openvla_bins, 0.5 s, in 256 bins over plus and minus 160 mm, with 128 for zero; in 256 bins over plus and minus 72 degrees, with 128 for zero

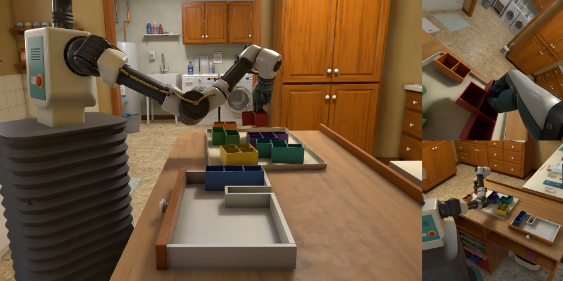R 181 -106 1286, 2 97 25, -4 -25 97, 0, tips 14 40 123, 21 51 125, 2 50 124, -10 40 62, -21 38 54. Base. Camera 314, -1 -97 -25

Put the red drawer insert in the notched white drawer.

145 102 168 128 162 137 0 128 128 128 128 128 128 128 128 128 128 128 128 128 128 128 128 128 128
